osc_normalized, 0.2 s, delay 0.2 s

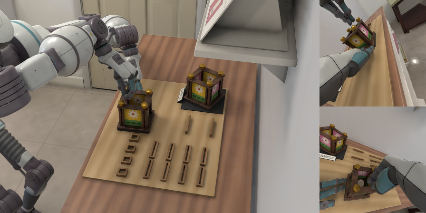R 609 200 156, 2 0 -100, 99 -12 2, 0, tips 18 53 150, 35 59 154, 8 69 153. L 534 387 -2, 14 11 -98, -67 75 -1, 33, tips 73 -128 92, 36 -176 121, 4 -188 128. Base. Camera 1351 -858 1114, -39 68 -62, 87 49 0

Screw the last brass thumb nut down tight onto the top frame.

[0.000, -0.062, 0.010, 0.000, -0.001, 0.419, 0.59, 0.004, -0.035, 0.002, -0.010, 0.028, -0.004, 0.001, 0.037, 0.005, 0.012, -0.035, 0.000, 0.000, 0.000, 0.000, 0.40, 0.000, 0.000, 0.000, 0.006, -0.009, -0.008, 0.003, -0.005, -0.006, 0.000, 0.000, 0.000]
